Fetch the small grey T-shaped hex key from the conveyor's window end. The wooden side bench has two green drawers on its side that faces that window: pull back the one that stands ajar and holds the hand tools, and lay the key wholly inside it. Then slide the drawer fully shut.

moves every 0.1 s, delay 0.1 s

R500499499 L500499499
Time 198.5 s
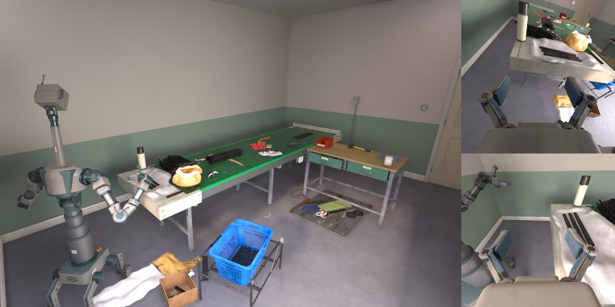C519 R299706708428514568568497573096e306742612 L139718773577521560564481426096e087749674

B503500500
B511500499
B521499498
B532499497
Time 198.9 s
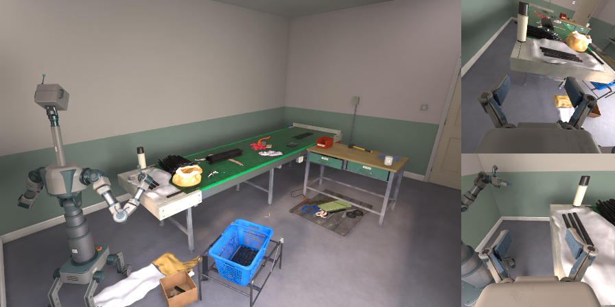C519 R299706711428514568568497573096e306742616 L140717777577521560564481425096e087749679

R500499502 B542499497
B550499496
B556498496
B561498495
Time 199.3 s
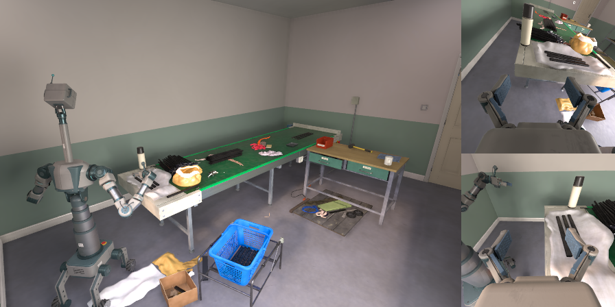C519 R302706731429514569569497572096e309742636 L144718799578521559563481425096e090749701

L500498499 B565498495
B567498495
B567498495
B565498495
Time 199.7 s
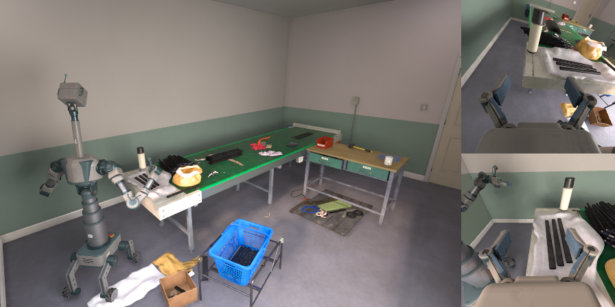C519 R307706759430514570570497571096e312742663 L150718829579521558562481424096e094749731

B561499495
B556499495
B549499496
B540498497
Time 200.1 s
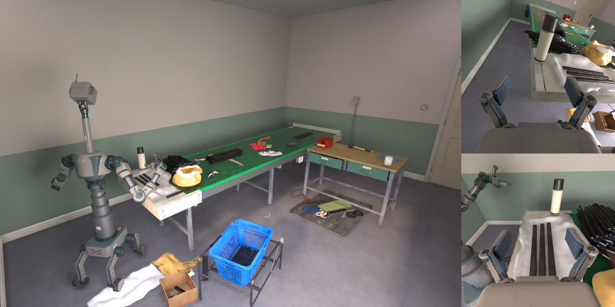C519 R312706782431514571571498570096e315742685 L155718854579521557561481423096e098749757

B531499498
B521499498
B510500499
hold
